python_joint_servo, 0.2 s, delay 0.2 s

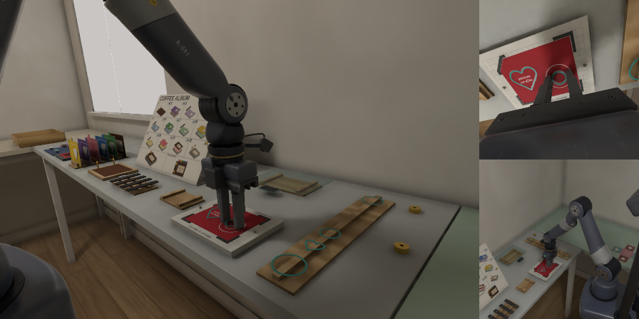R joints 21 41 99 0 40 -6, 442 -150 30, 0 0 -100, -27 -96 0, 29. Torso joints 478. Base. Camera 18 -438 284, 82 51 -25, 51 -86 -6
arm.servo_j([0.372, 0.709, 1.728, -0.005, 0.704, -0.100])
arm.gripper.move(0.029)
torso.move(0.478)
base.move(0.000, 0.000, 0.000)

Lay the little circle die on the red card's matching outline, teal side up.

arm.servo_j([0.371, 0.713, 1.729, -0.006, 0.699, -0.099])
arm.gripper.move(0.045)
